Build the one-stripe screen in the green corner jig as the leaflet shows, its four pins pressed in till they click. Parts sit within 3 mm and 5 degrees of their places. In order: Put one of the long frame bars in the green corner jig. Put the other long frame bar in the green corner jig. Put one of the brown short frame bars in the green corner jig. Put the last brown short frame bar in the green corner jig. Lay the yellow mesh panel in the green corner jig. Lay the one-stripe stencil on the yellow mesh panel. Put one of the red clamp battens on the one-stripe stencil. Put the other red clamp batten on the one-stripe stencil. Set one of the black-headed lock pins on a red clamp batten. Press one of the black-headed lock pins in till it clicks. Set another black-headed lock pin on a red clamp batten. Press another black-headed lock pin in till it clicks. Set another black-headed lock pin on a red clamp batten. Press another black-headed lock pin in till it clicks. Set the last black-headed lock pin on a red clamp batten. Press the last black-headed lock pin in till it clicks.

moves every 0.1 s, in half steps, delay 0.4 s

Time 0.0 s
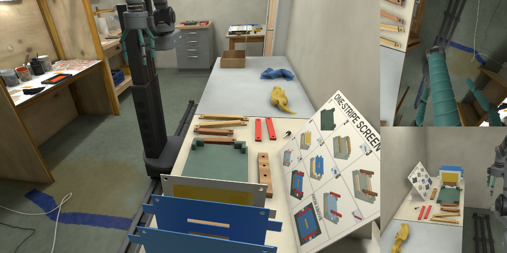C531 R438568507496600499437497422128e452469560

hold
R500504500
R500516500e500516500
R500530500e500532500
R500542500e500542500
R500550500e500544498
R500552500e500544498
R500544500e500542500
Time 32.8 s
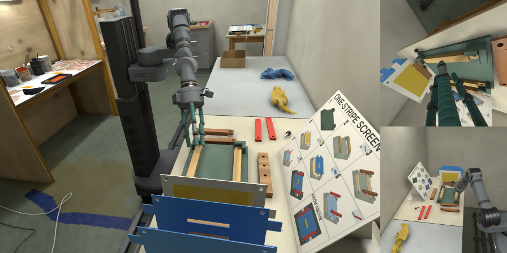C531 R494624426514575435485566573044e478528519

R522502599498428498500
R521506595498430498500
R520514583500438498500
R522522565500450498500
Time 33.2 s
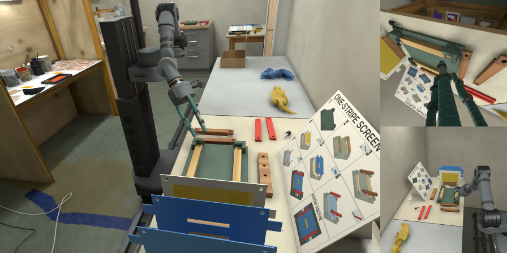C531 R499624446547573450451569554044e467524520

R524530540500466498500
R520534521500480498500
R515528507
R508516500
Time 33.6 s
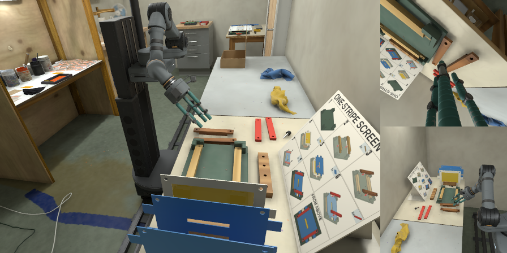C531 R504625465566571475433570524044e462525517

R504508499
hold
hold
hold
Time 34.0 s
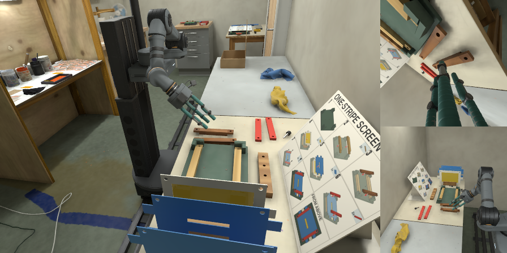C531 R508631469569571484431571515044e463530513

R507508497502500500500
R513518495
R520528492
R523532491
R518526494500500500500
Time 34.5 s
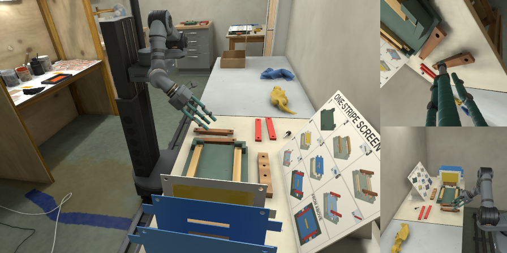C531 R509632469569571484431571516044e463531512

R511516496500500500476
R504508499
hold
R502500500
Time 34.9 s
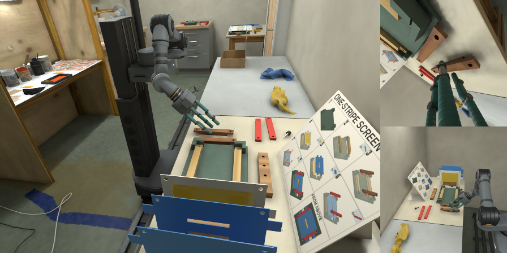C531 R513638467569571485431571516044e466536510

hold
R500500500
hold
hold
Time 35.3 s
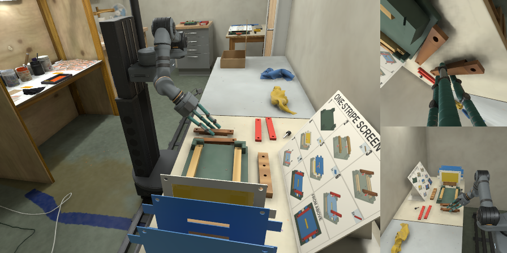C531 R514640467569571485431571516031e466537509

hold
hold
hold
hold
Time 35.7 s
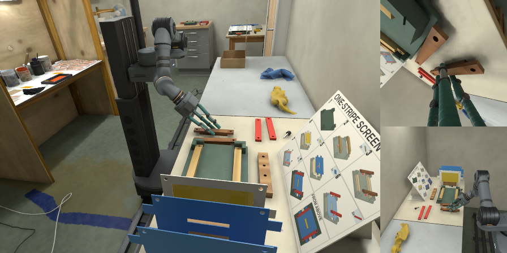C531 R514640467569571485431571516030e466537509

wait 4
R500486500
R500470500
R501446496
R500432490
R499442467502498502500
R501462441503498505500
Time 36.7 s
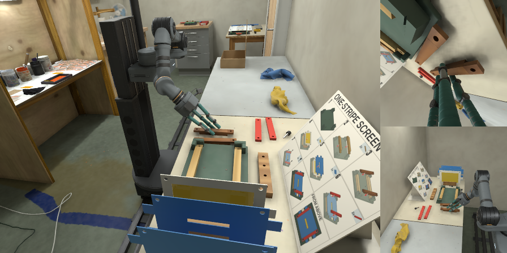C531 R514638467569571484431571516030e467535510

R502484412503500507500
R501500396501500506500
R502506394501500506500
R502508402499500506500
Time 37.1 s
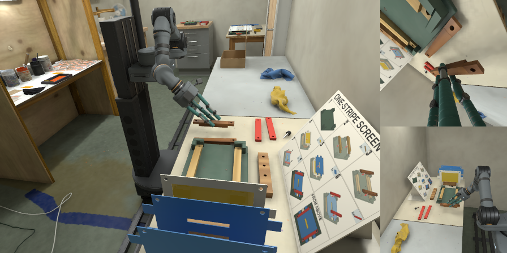C531 R514625462568572485430569516030e468527510

R502510429
R502510457498502502500
R500506482
hold
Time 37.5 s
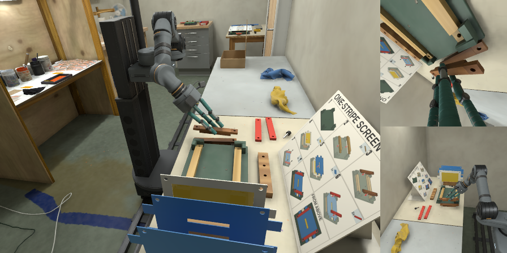C531 R515625440564576488426565517030e469534495

hold
hold
hold
hold
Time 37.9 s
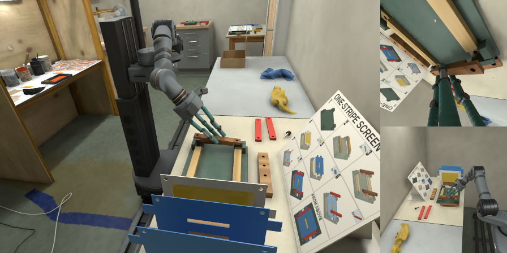C531 R515626432563577487425564517030e468538491

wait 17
R502510500
R504520501498498500500
R502524498
R502520498
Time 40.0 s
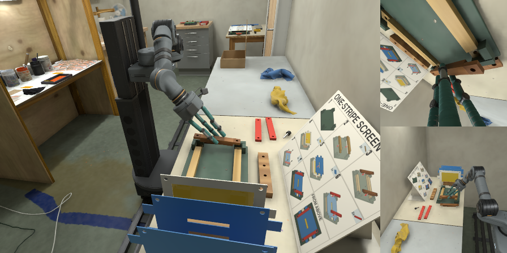C531 R515627432563577487425564517030e469538491

R506512499
R511506498500500498500
R508504500498500489500
R503506503496500483500
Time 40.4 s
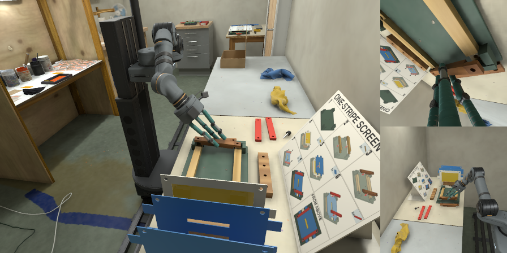C531 R515631432563576487425565515030e469541490

R504504509497500487500
R507504514
R506510510
R503516505
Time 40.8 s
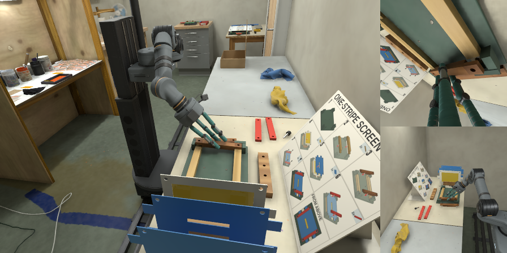C531 R516633432568572485430570515030e467544489

R502522502
R500518502
R500510502
hold
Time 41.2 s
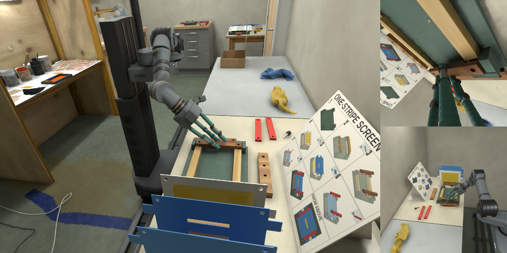C531 R516635433569570485431571514030e467545490

hold
hold
hold
hold
